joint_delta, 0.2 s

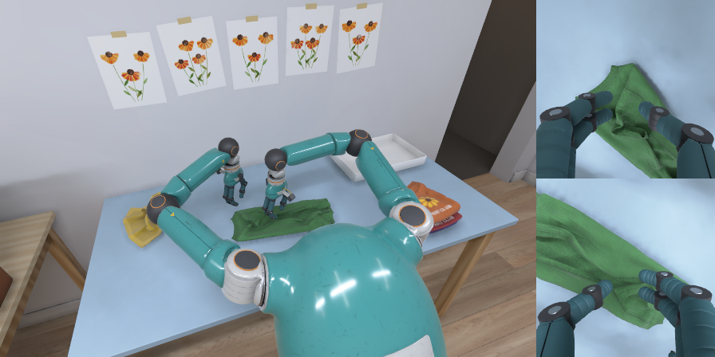R joints 134 38 -75 105 102 -91 -20, 416 48 114, 6 0 -100, -46 89 -3, 30, tips 0 -24 146, 12 23 146, -12 23 147. L joints 116 65 -63 97 -82 101 10, 539 173 112, 0 -1 -100, 64 -77 1, 30, tips 0 24 145, 12 -23 147, -12 -23 147. Torso joints 323. Base. Camera -316 264 843, 77 -20 -60, -30 -95 -6

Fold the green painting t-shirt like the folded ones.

R518457481458500515561499t500500500i500500500m500501500 L494496500487488500402499t500500500i500500500m500500500 B500500500
